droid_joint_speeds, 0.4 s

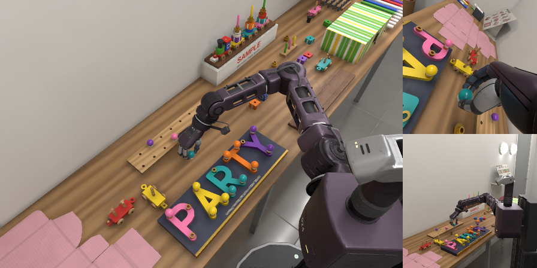R joints 113 86 -119 114 96 -47 -12, 432 -309 136, 1 -1 -100, 80 60 0, 18, tips 13 22 105, 21 52 105, 5 53 105, -8 35 48, -18 34 43. Torso joints 646. Base. Camera 370 271 994, 3 -61 -79, -100 -4 -1

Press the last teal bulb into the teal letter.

[-0.16, 0.47, 0.01, 0.43, -0.09, -0.02, -0.29, 0.95, 0.000, 0.000, 0.000, 0.000, 0.000, 0.000, 0.000, 0.000, 0.000, 0.000, 0.002, -0.002, -0.001, 0.002, -0.002, 0.000, 0.000, 0.000, 0.000]
